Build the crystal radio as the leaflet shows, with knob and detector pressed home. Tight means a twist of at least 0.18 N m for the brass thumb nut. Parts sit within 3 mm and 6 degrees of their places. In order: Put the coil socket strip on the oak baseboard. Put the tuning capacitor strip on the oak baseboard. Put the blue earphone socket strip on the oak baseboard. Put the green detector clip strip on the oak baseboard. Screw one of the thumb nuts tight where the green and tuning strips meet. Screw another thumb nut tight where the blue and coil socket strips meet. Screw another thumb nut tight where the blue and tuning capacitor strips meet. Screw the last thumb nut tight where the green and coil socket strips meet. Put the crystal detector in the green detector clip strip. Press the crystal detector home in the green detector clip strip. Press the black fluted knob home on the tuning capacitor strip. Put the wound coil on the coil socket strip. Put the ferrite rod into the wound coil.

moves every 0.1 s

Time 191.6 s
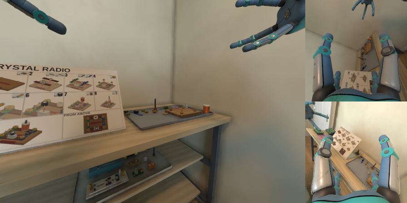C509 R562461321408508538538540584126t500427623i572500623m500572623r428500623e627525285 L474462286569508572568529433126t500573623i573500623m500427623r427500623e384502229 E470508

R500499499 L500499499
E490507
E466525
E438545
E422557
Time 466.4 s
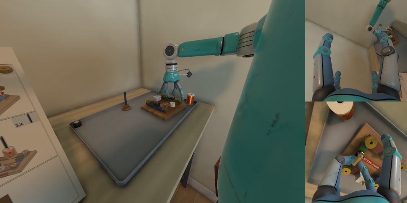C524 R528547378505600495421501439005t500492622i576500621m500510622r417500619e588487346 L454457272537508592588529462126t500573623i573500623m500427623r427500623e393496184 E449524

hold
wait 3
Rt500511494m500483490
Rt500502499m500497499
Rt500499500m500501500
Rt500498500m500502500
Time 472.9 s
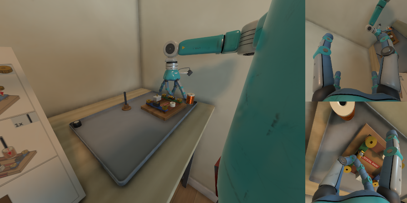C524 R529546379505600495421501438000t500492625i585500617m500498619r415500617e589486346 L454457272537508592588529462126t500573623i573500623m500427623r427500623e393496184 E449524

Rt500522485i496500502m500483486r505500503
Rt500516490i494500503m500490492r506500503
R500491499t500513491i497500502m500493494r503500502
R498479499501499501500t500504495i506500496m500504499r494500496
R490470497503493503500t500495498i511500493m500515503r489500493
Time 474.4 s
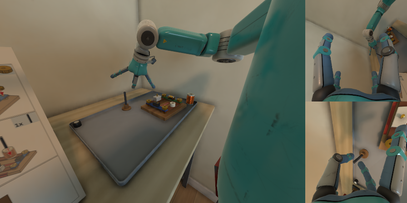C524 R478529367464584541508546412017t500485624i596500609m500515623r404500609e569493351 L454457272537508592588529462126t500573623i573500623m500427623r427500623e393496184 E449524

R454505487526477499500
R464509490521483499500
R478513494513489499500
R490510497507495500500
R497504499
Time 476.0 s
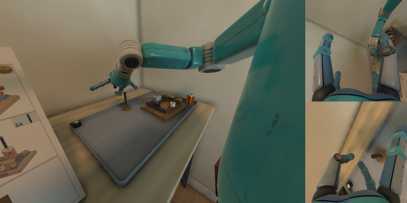C524 R461535363452569554531571437016t500485624i596500609m500515623r404500609e558501350 L454457272537508592588529462126t500573623i573500623m500427623r427500623e393496184 E449524

Rt500460505i484500511m500539505r515500511
Rt500450500i479500513m500551500r521500513
Rt500460495i482500510m500543495r518500510
Rt500476494m500527494
hold
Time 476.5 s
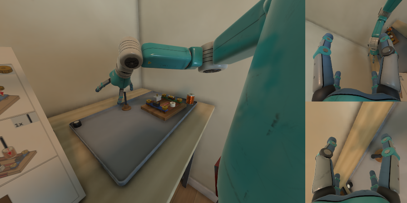C524 R461535363452569554531571437123t500431625i575500622m500568625r425500622e558501350 L454457272537508592588529462126t500573623i573500623m500427623r427500623e393496184 E449524

hold
R500496499t500500499i498500500m500501499r502500500
R499484497499500500500t500512500i490500500m500491500r510500500
R495472494496501499500i488500500m500488500r512500500
R486467485490505496500t500511500i489500500m500489500r512500500
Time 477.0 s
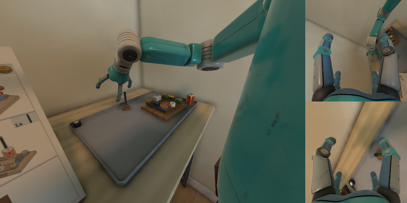C524 R460529362453571553531569435115t500436624i565500624m500565624r435500623e555498351 L454457272537508592588529462126t500573623i573500623m500427623r427500623e393496184 E449524

R477468475483508492500t500507499i489500499m500490499r511500499
R468476467477510489500t500506500i489500500m500490500r511500500
R464486462474512487500t500505500i489500500m500489500r512500500
R462498459474513486500t500505500i488500500m500488500r513500500e431485481
R463509459476514485500t500506500i488500500m500489500r512500500e440478479
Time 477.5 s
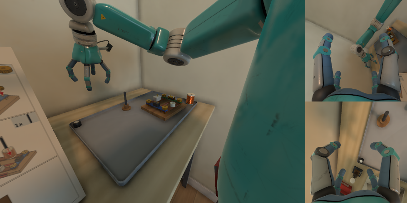C524 R444520344478595524526530408090t500446623i549500623m500550624r451500623e523492346 L454457272537508592588529462126t500573623i573500623m500427623r427500623e393496184 E449524

R468522466480512486500t500507500i488500500m500489500r512500500e451486477
R474533474484510488500t500508500i488500500m500488500r512500500
R484542483490507492500t500509500i488500500m500488500r512500500
R491545490495504496500t500509500i488500500m500488500r512500500
R497538496498502499500t500511500i488500500m500487500r511500500
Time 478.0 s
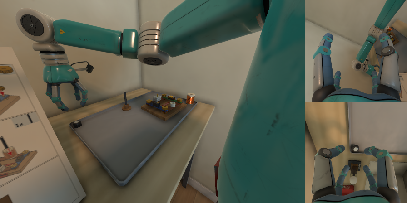C524 R432539330500600501513501401062t500458623i533500623m500533624r468500623e504493335 L454457272537508592588529462126t500573623i573500623m500427623r427500623e393496184 E449524

R500527499t500512500i495500500m500494500r505500500
R501513501t500512500i495500500m500494500r505500500
R500503500m500497499r502500499
Rt500509497i483500494m500483494r516500494
Rt500504500i498500500m500498500r501500500
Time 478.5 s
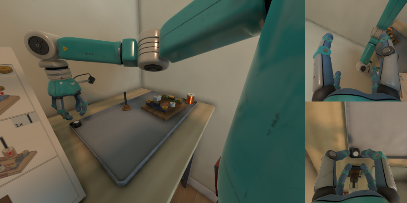C524 R432547330500600501513501401036t500473623i523500623m500523623r477500622e504497334 L454457272537508592588529462126t500573623i573500623m500427623r427500623e393496184 E449524

R501499499t500508497i490500496m500490496r509500497
R502506499t500500501i506500502m500506502r494500502
R502512499499500500500t500500501r495500502
R501514500
R500512500i504500501m500504501
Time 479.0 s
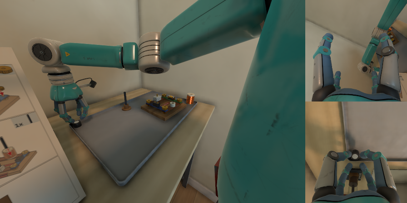C524 R432552330500600499512500401032t500476623i522500623m500522622r477500623e505499333 L454457272537508592588529462126t500573623i573500623m500427623r427500623e393496184 E449524

hold
R501501499
hold
hold
R501499500
R501501500
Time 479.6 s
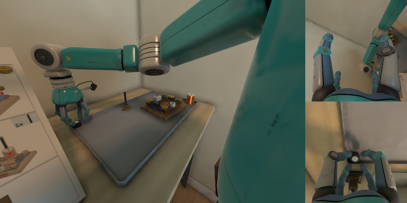C524 R432554330500600500513500401034t500476623i524500623m500524623r476500623e505500333 L454457272537508592588529462126t500573623i573500623m500427623r427500623e393496184 E449524

R501503500
R501503499
R502503499
R503502500
R504502500
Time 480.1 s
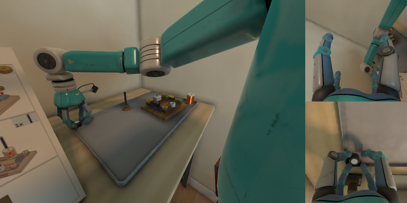C524 R433556330500600500513500401034t500476623i524500623m500524623r476500623e505501333 L454457272537508592588529462126t500573623i573500623m500427623r427500623e393496184 E449524

R504501500
R503501500
R502500500
hold
hold
Rt500505500i496500500m500496500r505500500
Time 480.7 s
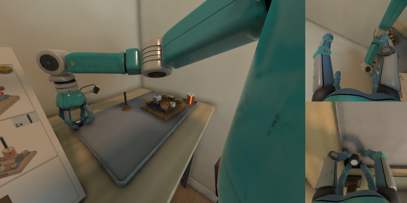C524 R434557330500600500512500401034t500476623i524500623m500524623r476500623e507502333 L454457272537508592588529462126t500573623i573500623m500427623r427500623e393496184 E449524

hold
Rt500506500i496500500m500496500r505500500
Rt500506500i495500500m500496500r506500500
Rt500500499m500496500r501500499
Ri495500500m500496500r500500499
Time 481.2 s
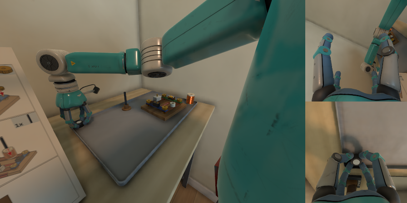C524 R434557330500600500512500401024t500482623i518500623m500519623r481500623e507502333 L454457272537508592588529462126t500573623i573500623m500427623r427500623e393496184 E449524

Rt500507497i493500497m500492497r509500496
Rt500518491i479500487m500478487r524500487
Rt500523487i472500480m500471480r532500480
Rt500521488i473500481r530500481
R502492500i474500483m500473482r528500482
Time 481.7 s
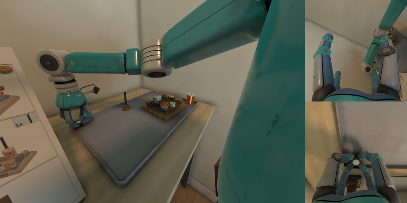C524 R434557330500600500513500401019t500484622i516500622m500517622r483500622e507502333 L454457272537508592588529462126t500573623i573500623m500427623r427500623e393496184 E449524

R503479501m500474483
R511469505500502500500t500520489i475500484
R523466512500505500500
R534471519500507500500t500519489i476500484m500475484r527500483
R542479524500508499500
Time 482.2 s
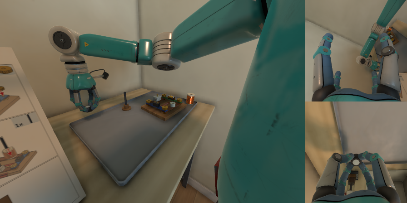C524 R445543336500600500505500400019t500484623i516500622m500517622r483500622e515497341 L454457272537508592588529462126t500573623i573500623m500427623r427500623e393496184 E449524

R546486527500509499500i477501486m500476485r526501484
R549491529500510500500t500518489i477501486
R550494529500510500500i478501487m500477486r525501485e549502515
R550495529500510500500t500518490i478501487r525501485
R551496529500510500500
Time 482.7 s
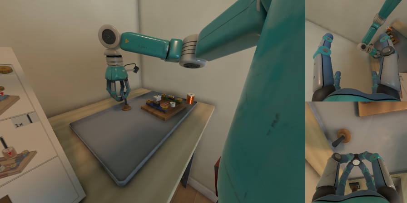C524 R471539352500600500486500401019t500484623i516500622m500517622r483500622e541496351 L454457272537508592588529462126t500573623i573500623m500427623r427500623e393496184 E449524

R552496530500510499500
R551495530500509499500
R551495530500510500500i478501487m501477487r525501486
R550496529500510500500i479501488m501478487r524501486
R548497528500509500500i479501488m501478487r525501486
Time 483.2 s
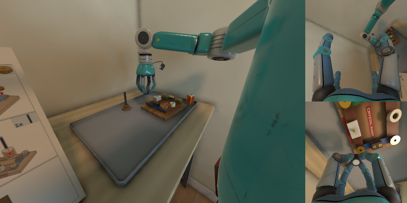C524 R498537369500600500468500405019t500484623i516500622m500517622r483500622e567490352 L454457272537508592588529462126t500573623i573500623m500427623r427500623e393496184 E449524

R540499524500508500500i479501488m501478487r524501486
R529502517500506500500i479502488m501478487r524502486
R518503510500503499500t500517490i479502488m501478488r524502486
Ri480502488m501478488r524502486
Ri480502488m501479488r524502486
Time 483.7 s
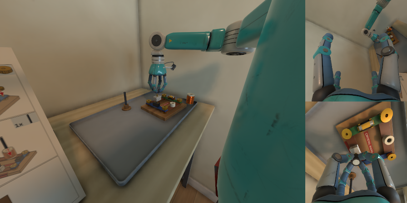C524 R510539375501600500461500408019t500484623i516500622m500517622r483500623e577486350 L454457272537508592588529462126t500573623i573500623m500427623r427500623e393496184 E449524

Ri480502488m501478487r524502486
Ri480502488m501478487r524502486
Ri480502489m501478488r524502486
Ri480502489m501478488r524502486
Ri480502489m502478488r524502486
R500499499i480502489m502478488r524502486
Ri480503489m502479488r524503486
Ri480503489m502479488r524503486
Ri480503489m502479488r524503486
Ri480503489m502479488r524503486
R501500500i480503489m502479488r524503486
R501503501i480503489m502479488r524503486
R501504501i480503489m502479488r524503486
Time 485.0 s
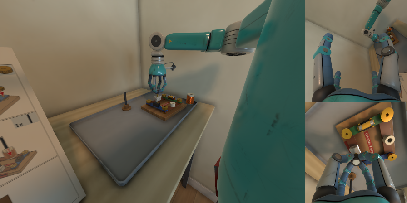C524 R509540376501600500461501408019t500484622i516500622m500517622r483500623e577486350 L454457272537508592588529462126t500573623i573500623m500427623r427500623e393496184 E449524

R501504500i480503489m502479488r524503486
R500503499500500501500i480503489m502479488r524503486
R500503499i480503489m502479488r524503486
R500502499i480504489m502479488r524503486
R500503499t500518489i479504487m502477486r525503484
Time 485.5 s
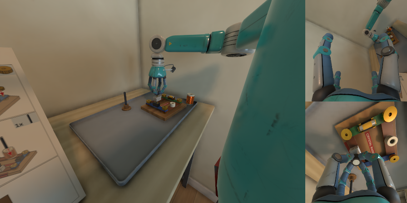C524 R509541376500600501461500408019t500484622i516500622m500517622r483500623e577487350 L454457272537508592588529462126t500573623i573500623m500427623r427500623e393496184 E449524

R500504499t501521487i476503485m502474483r528503481
R500499500t501523485i473503482m502471480r531503478
Rt501524484i471503481m502470479r532503477
Ri471503481m502470479r532503477
R501499499i471503481m502470479r532503477
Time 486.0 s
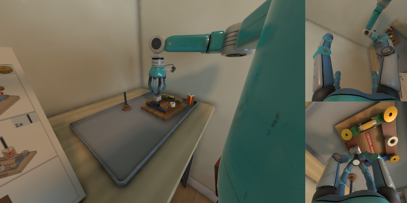C524 R509541376500600500461500408018t500485622i516500622m500517622r484500622e577487350 L454457272537508592588529462126t500573623i573500623m500427623r427500623e393496184 E449524

Ri471503481m502470479r532503477
Ri471503481m502470479r532503477
R500499499t501521487i475504485m502473483r528504481
R500501499t501518489i479504488m503477486r524504485
R500503499i479504488m503477486r524504485
R500505499t501519488i477504486m503475485r526504483
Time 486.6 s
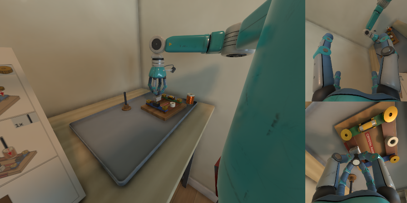C524 R510542376500600500461500408019t500485622i516500622m500517622r483500622e577487350 L454457272537508592588529462126t500573623i573500623m500427623r427500623e393496184 E449524

R500504499t501518489i479504488m503477486r525504485
R500504499t501521487i475504485m503474483r528504482
R500506499t501523485i472504481m503470480r531504478
R500507499t501525482i469504477m502467476r533503474
R500509499i469504478m502468477r533503475
R500511499t501525482i469504478m502467476r533503475
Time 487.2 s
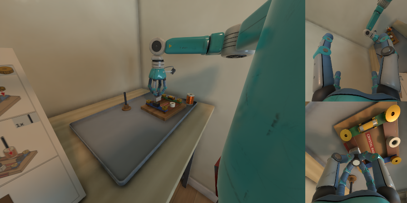C524 R509543376500600501461501408018t500485622i516500622m500517622r484500622e577488350 L454457272537508592588529462126t500573623i573500623m500427623r427500623e393496184 E449524

R500513499t500526483i466500474m500466474r535500473
R500515499t500527481i465500471m500465471r536500470
R500516499m500464471r537500470
hold
R500515499
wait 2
R500507499499500500500t500515492i480500489m500479489r521500488
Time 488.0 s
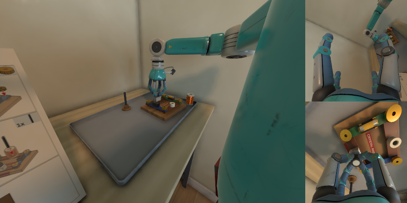C524 R509544376499600502461501408018t500485622i516500621m500516621r484500621e577488351 L454457272537507592588529462126t500573623i573500623m500427623r427500623e392496184 E449524

R501501500500500500500t500501500i499500500m500499500r501500500
R500500500t500499500i501500500m500501500r499500500
Rt500497500i502500500m500502500r498500500
Rt500497499i502500499m500502499r498500499
R500499500500501501500i502500500
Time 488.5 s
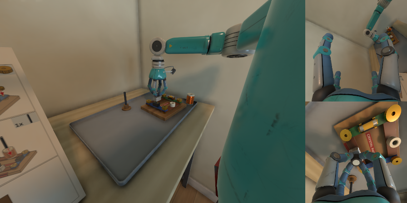C524 R509544376499600501461501408024t500481622i519500622m500519622r481500622e578488350 L454457272537508592588529462126t500573623i573500623m500427623r427500623e393496184 E449524

R500488500m500502500r498500500
R497477501501501503500i501500500m500501500r499500500
R487472505505504511500
R475473508508507520500t500498501i502500501m500501501r498500501
R466476511509509528500t500497501i503500501m500502501r497500501
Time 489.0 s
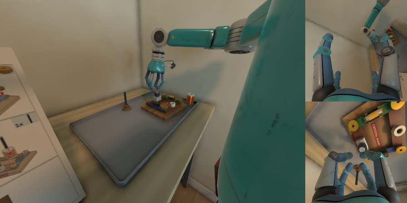C524 R503534378483598508455500410027t500480622i520500621m500520622r480500622e580484350 L454457272537508592588529462126t500573623i573500623m500427623r427500623e393496184 E449524

R461481513509510533500m500503501
R460484513509510533500t500498501i502500501m500502501
R464487511507508531500m500502501r498500501
R473490508505506523500i501500501
R482493505503504516500t500499500
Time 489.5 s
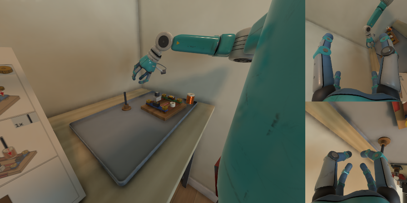C524 R483526385438574527445484418033t500477623i523500623m500523623r477500623e584492347 L454457272537508592588529462126t500573623i573500623m500427623r427500623e393496184 E449524

R491495503
hold
R500499500501500501500
hold
R501499499500500500500
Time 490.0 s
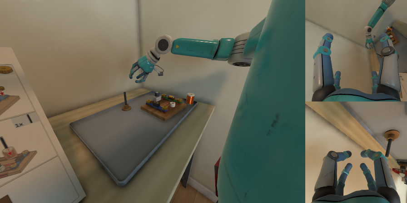C524 R480525386433568529445481419034t500476623i524500623m500523623r476500623e584494346 L454457272537508592588529462126t500573623i573500623m500427623r427500623e393496184 E449524

Ri501500500r499500500
Rt500493502i511500503m500507502r490500503
Rt500477505i530500504m500523505r467500504
Rt500465503i551500497m500539502r445500496
Rt500461499i554500489m500542498r439500485
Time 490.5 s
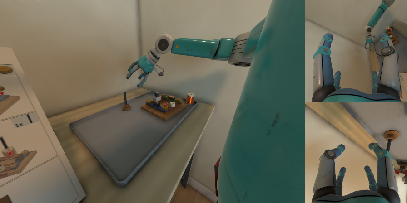C524 R480525386434569529445481419085t500450628i558500627m500549628r439500627e584494346 L454457272537508592588529462126t500573623i573500623m500427623r427500623e393496184 E449524

Rt500473496i548500481m500531495r456500482
Rt500483496
Ri514500491r491500493
Ri505500495r494500495
Ri502500498
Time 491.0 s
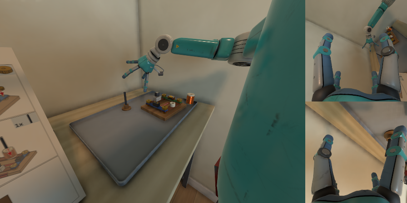C524 R480525386434569529445481419126t500427623i595500610m500572623r406500611e584494346 L454457272537508592588529462126t500573623i573500623m500427623r427500623e393496184 E449524

R506497499499501499500t500508500m500492500
R518494498498502497500t500512500m500488500r498500498
R532492496497504495500t500512500m500488500
R547494495496507493500t500509499m500489499
R556497494495508491500t500507500m500489500
